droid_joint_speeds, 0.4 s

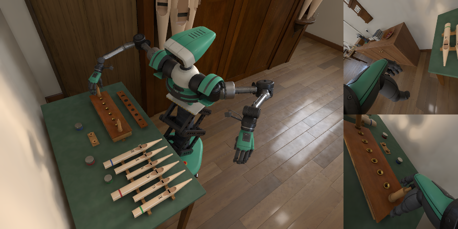R joints 75 110 -82 98 129 -43 -50, 395 -549 113, 6 4 -100, 94 33 7, 85, tips 14 -2 126, 23 98 127, 4 97 127, -14 85 124, -24 65 108. L joints 85 133 -60 125 93 -67 28, 303 537 283, 0 -1 -100, -87 -49 0, 62, tips 15 -9 125, 21 -85 126, 4 -86 125, -12 -86 122, -26 -84 111. Torso joints 216. Base. Camera 964 640 1093, -56 -44 -70, -67 74 6

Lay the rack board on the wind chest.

[0.00, 0.00, 0.04, 0.00, -0.02, -0.04, 0.03, 0.04, 0.000, 0.012, 0.000, -0.002, -0.010, 0.000, 0.000, -0.010, -0.001, 0.002, -0.007, -0.005, -0.001, 0.000, 0.002, 0.00, 0.00, 0.00, 0.00, 0.00, 0.00, 0.00, 0.36, 0.000, 0.000, 0.000, 0.000, 0.000, 0.000, 0.000, 0.000, 0.000, 0.000, 0.000, 0.000, 0.000, 0.000, 0.000, 0.000, 0.000, 0.000, 0.000]
